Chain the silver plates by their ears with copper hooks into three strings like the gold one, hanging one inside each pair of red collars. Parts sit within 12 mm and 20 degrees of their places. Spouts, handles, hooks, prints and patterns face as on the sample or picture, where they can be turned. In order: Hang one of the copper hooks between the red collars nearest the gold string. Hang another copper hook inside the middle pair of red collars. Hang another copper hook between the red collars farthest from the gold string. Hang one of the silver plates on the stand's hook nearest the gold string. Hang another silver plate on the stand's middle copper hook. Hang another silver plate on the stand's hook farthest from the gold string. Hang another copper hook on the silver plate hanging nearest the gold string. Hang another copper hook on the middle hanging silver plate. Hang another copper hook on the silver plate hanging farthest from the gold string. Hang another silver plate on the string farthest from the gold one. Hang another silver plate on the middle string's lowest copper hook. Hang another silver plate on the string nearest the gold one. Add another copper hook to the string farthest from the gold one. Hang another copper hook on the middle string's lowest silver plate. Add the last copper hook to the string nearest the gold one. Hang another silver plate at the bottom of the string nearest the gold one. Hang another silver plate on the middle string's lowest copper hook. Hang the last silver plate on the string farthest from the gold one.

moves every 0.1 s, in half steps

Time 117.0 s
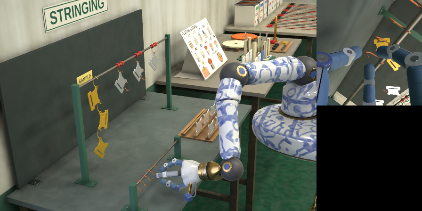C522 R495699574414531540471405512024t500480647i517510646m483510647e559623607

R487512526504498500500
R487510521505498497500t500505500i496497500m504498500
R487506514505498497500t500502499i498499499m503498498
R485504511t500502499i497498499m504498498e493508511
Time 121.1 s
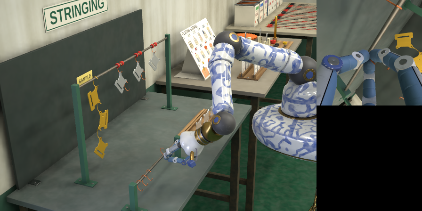C522 R502685588432563536446423533000t500492646i507504647m493504646e556601630

R511460613501518511500e510452566
R509464612503516510500e512456567
R507466613505512509500e519454565
R505466614506508506500e524452567
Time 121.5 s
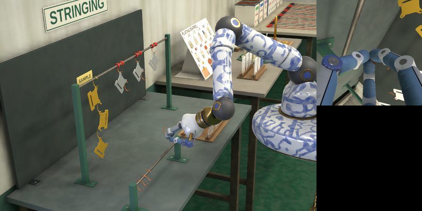C522 R504678611431558543454419536000t500492646i507504647m493504646e559591644

R505468614507506505500e529452567
R503472615508504502500e535454565
R503474615508502502500e541456564
R502474616507500501500e545456564
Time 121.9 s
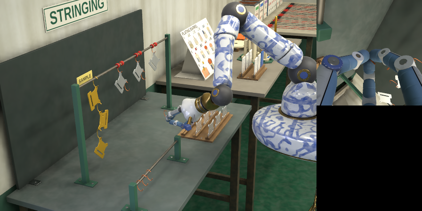C522 R504672635430554547456416532000t500492646i507504647m493504646e566581658

R501474615507496501500e551456561
R501476615509494500500e556458558
R501478615509494500500e560462553
R501478615508494498500t500501500i497498498m504500499e563464550
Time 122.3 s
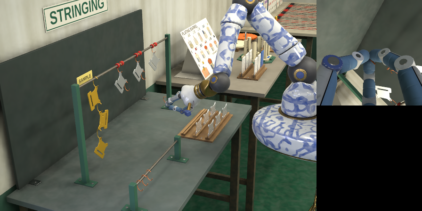C522 R504667659428551547455414525000t500492646i507504647m493504646e578572670

R501478615505492497500e567464545
R503478615505490497500e569466541
R503480615505490497500e567472538
R503480615502490496500e567476533
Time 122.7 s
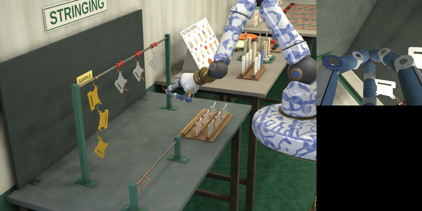C522 R504662683426551544452414519000t500492646i508504646m494504647e592566679

R503478615502490495500e563480531
R505476614500490496500e560484528
R505476614500492496500e555492528
R505478614498492497500e550498531
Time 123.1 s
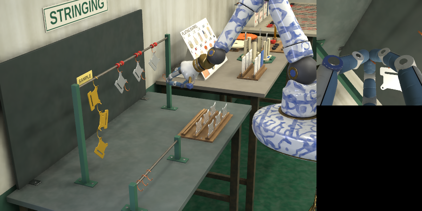C522 R505658707425554539447416515000t500492646i508504646m494504647e604562685

R507476613496492498500e547502533
R507476609496494498500e540506535
R502476597495496496500m503498498e531512535
R487480574496498498500e510512526
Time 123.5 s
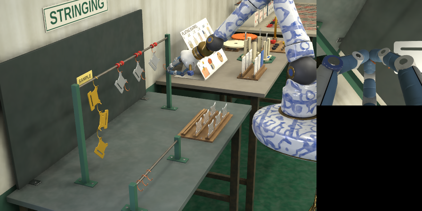C522 R506653729425557534445418515000t500492646i508504646m494504647e613564692

R471484551e487512514
R458488531
R455490518
R471492510
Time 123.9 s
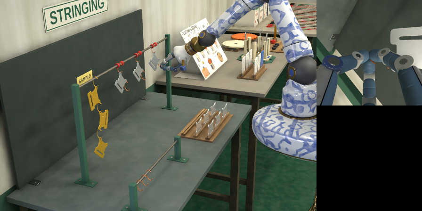C522 R498650735425557534445418516000t500492646i508504646m494504646e608566694

hold
R500498500
hold
R498500497498504501500
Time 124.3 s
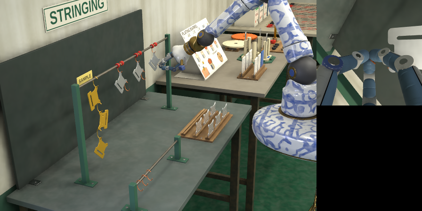C522 R498650735425557534445418516000t500492646i508504646m494504646e607566693

R497498490496520505500
R495496482493536508500
R494494481497530506500
R496494489
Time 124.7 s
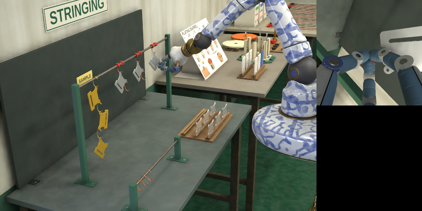C522 R497649732430555545452417528000t500492646i508504646m494503646e601564685

R501496497500504500500i496500499m502499499
R502498496
R503498494
R502498496
